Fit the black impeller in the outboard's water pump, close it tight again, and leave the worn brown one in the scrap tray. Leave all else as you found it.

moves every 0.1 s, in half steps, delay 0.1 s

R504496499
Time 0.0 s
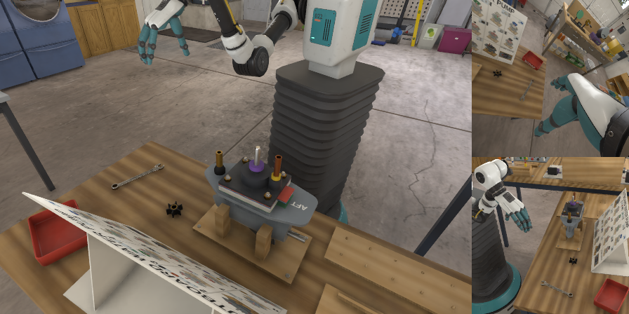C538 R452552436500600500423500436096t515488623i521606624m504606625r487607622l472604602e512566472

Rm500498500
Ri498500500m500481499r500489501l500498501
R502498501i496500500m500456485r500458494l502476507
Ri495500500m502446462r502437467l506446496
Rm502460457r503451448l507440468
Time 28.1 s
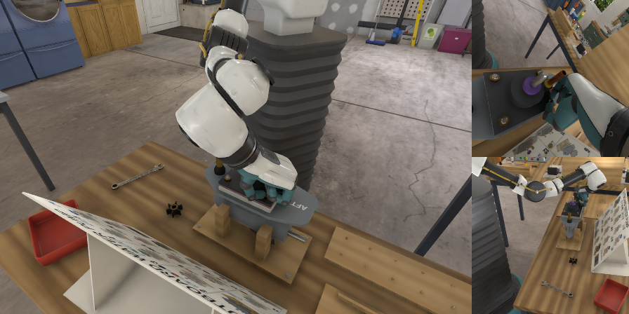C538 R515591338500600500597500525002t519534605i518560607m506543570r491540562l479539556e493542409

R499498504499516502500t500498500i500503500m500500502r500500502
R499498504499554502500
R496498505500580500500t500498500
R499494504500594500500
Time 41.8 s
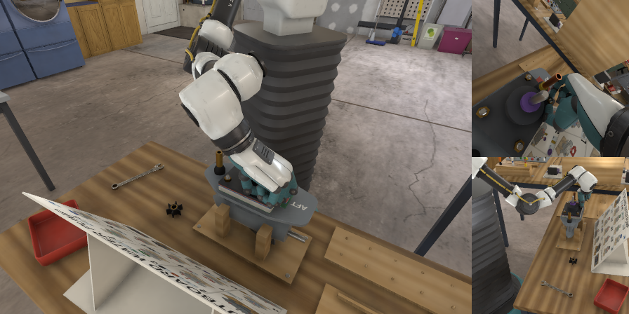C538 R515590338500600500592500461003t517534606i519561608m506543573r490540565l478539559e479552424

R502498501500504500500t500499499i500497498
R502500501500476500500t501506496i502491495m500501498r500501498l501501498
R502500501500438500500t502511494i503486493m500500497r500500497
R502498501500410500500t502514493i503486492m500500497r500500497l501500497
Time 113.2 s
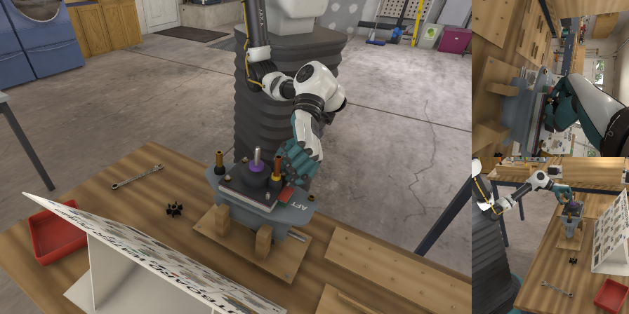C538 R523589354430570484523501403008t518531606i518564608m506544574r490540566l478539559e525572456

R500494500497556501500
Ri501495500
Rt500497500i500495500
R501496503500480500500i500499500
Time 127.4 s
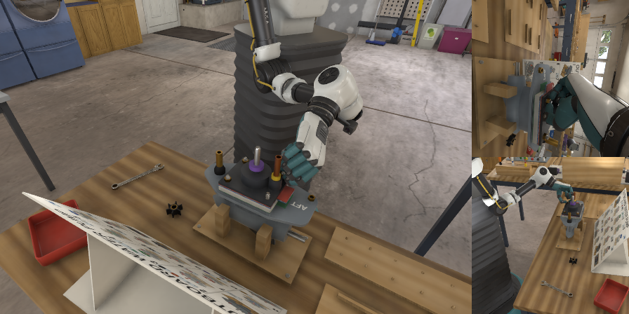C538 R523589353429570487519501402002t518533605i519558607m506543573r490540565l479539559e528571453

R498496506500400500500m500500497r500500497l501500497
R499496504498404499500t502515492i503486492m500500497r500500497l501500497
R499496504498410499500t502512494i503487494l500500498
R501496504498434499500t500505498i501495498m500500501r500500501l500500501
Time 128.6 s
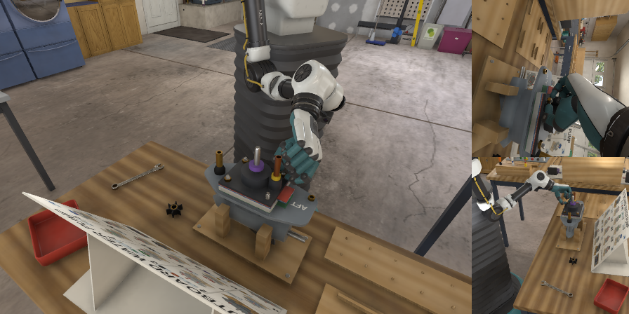C538 R523589354431570482526501404007t518531606i518563607m507543571r490540564l479539558e525573457

R501494498497562501500t500505500
R501494503499528502500t500504500i500495500
Rt500498500
R501496504500484500500t501503497i501495497m500500499l500500499
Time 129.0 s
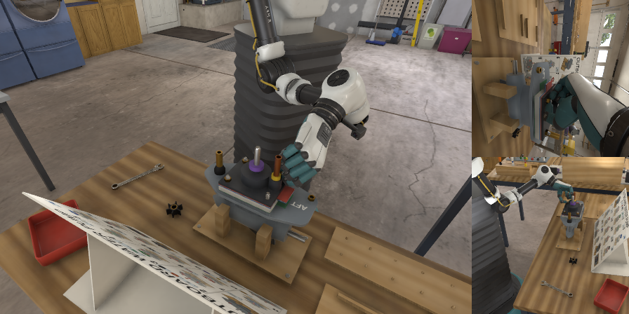C538 R523589354428569501499501400002t517534607i518559609m507543574r490540566l479539560e530569450

R501498504500450500500t501509495i502490494m500500497r500500497l500500497
R500498506500418500500t501514493i503486491l501500497
R500498506500402500500t502514492m500500497r500500497
R498498506500398500500t502515491i503486492m500500497r500500497l501501497
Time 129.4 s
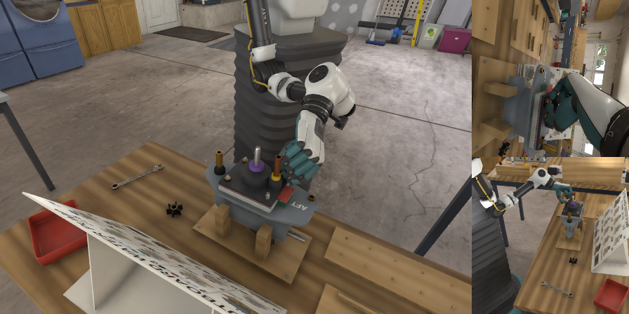C538 R523589353432570477532501405001t517534606i519558607m507543572r491540563l479539557e525573457

R498498506500404500500m500500497
R499498504498408499500t502514492i503487493l500500498
R499498504498432499500t501506497i501494497m499500500l500499500
Rt500499500i501500500m500500502r500500501l500500502
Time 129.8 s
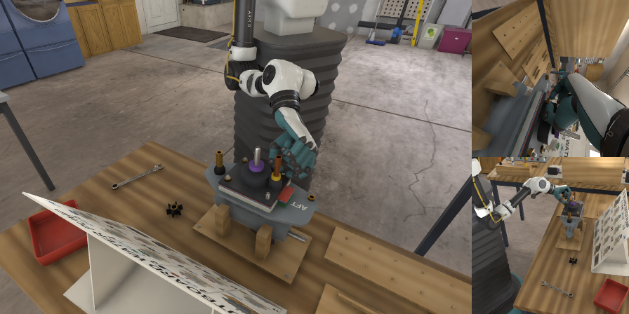C538 R524588352460570440583500444001t517534606i518558608m506543569r491540560l479539554e498575465

R502498501500510500500t500497500i500502500l500500502
R503498499500548500500t500495502i500504500r500500501
R504500499502576501500t500497500
R504498499501592503500
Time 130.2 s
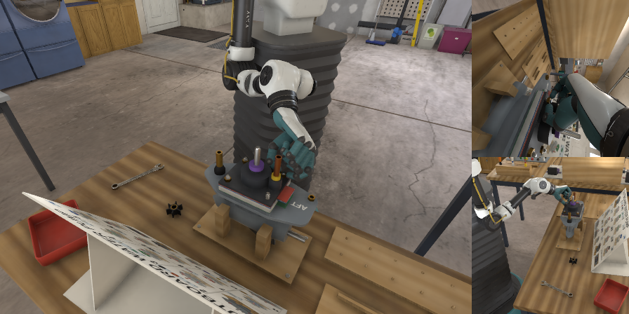C538 R523589353448570451569500428007t517531607i518562608m507543570r491540562l479539556e509576464

R504496499499600502500i500501500m500500502r500500502l500500501
R503496497499604502500i499501500m500500503l500500502
R503496497497594501500t500505500i500495500m499500503r499500504l500500503
R503492499497564501500i500495500
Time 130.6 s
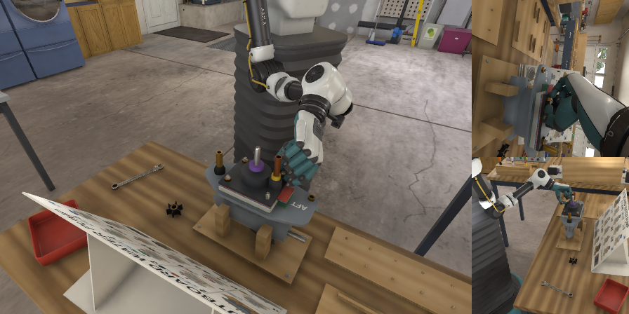C538 R523589354430570487519501402007t518531606i518563608m507543573r491540564l479539558e524573458

R502494501499532502500i501495500
R499494504500508500500t500499500i500499500
R501496504500488500500t501505497i501494497m500500499r500501498l501500499
R501498504500452500500t501510494i502489493m501500497r500500497l501500497
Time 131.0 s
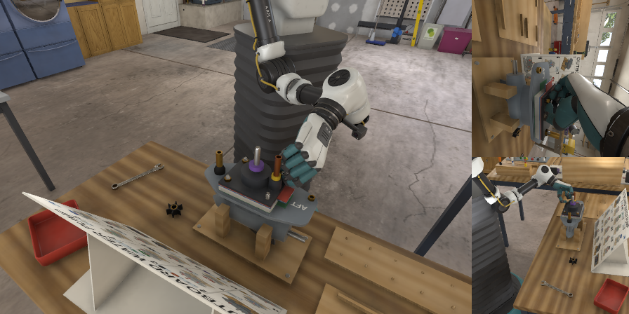C538 R523588354428570500501500400002t518534606i518559608m506543573r490540566l479539559e530570450

R501498504500420500500t502513492i503486491
R498498506500402500500i503488493m500500497r500500497l501500497
R498498506500400500500t502515492i503486493m500500497r500500497
R500500506500404500500m500500497r500500497l500500498
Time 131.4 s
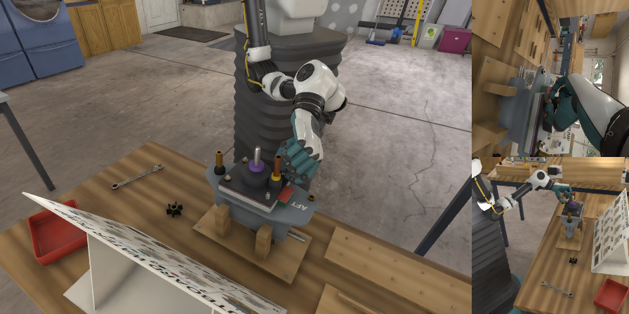C538 R523588353439570462553500415001t517535606i523557607m506543569r490540562l479540556e517575462

R500500506499408502500m500500497l500500498
R499498502498430499500t502507497i502493496m500500499l500500499
R500498500500462500500t500499500i504499498m500500502r500500501l500500501
Rt500497501i504501498
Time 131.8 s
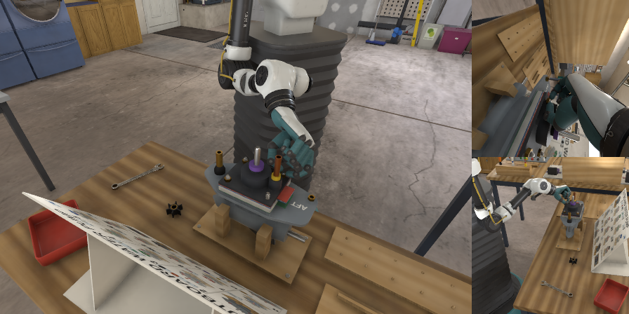C538 R524588352461569439584500446000t517535606i519558608m507543567r490540560l479540554e499575465

Rt500495502i503503499
Rt500496501
Rr500500501l501500501
Rt500499499i498502500m500500503r500500502l500500502
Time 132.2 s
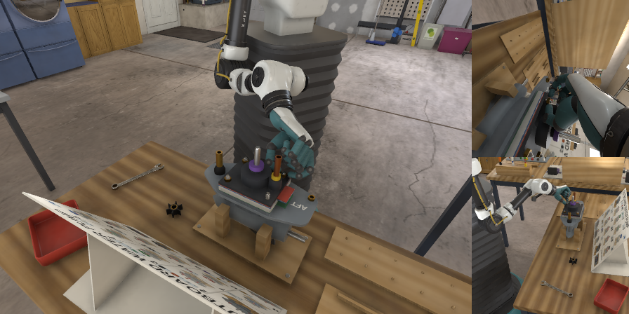C538 R524588352462570439586501448007t517531607i523561607m507543569r490539561l479540556e496575464

Ri497502501m500500504r500501503
Ri496502501r500501503l500500502
Rm500500502r500500502
Ri498500500r500500502l500500502
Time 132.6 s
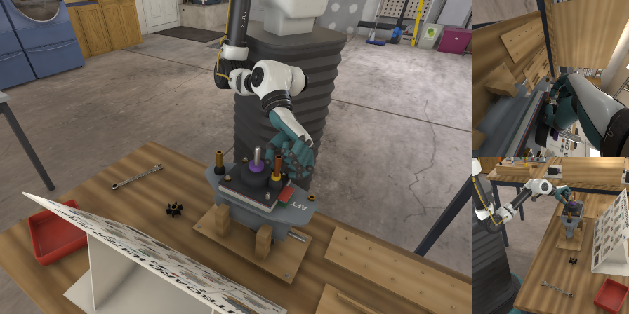C538 R524589352462570439586501448008t517530606i519564608m507543573r490540565l478540558e496574464

hold
Ri499500500l501500501
R502498501500506500500
R502498501500534500500
R504498501500562500500
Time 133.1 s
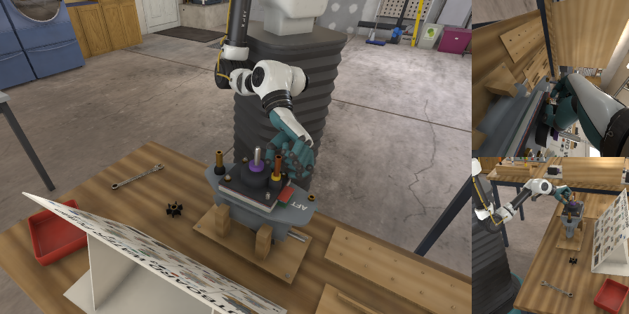C538 R523589352458570442582500442008t517530606i518563608m507543574r490540566l479540559e499575464

R508498501500584500500
R508496501499594502500
R505496498499600502500
R501496498499600502500
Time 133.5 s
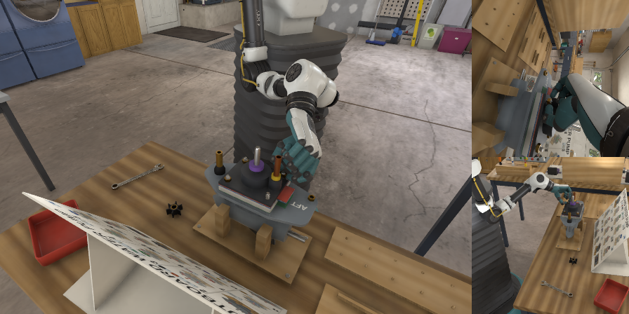C538 R523589354434570474537501407008t517530606i518563608m507543574r490540566l479540559e522574460

R499494497499584502500t501505500i501495500
R500494500499552502500
R501496503499522502500t500504500i500495500
R501498504499502502500t500499500i500495500
